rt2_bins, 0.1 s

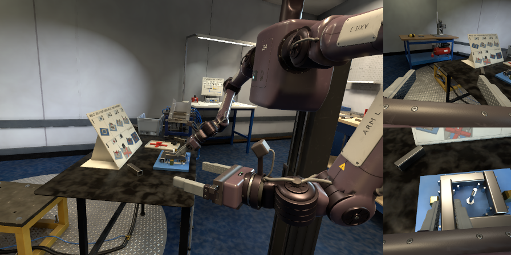R 412 -257 72, 73 -5 -68, -7 -100 0, 25. L 366 348 249, 83 -56 -7, -56 -83 -4, 110. Base. Camera 401 795 462, -4 -97 -23, -100 3 7

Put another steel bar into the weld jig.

0 128 128 126 128 128 128 255 128 128 128 128 128 128 0 128 128 128
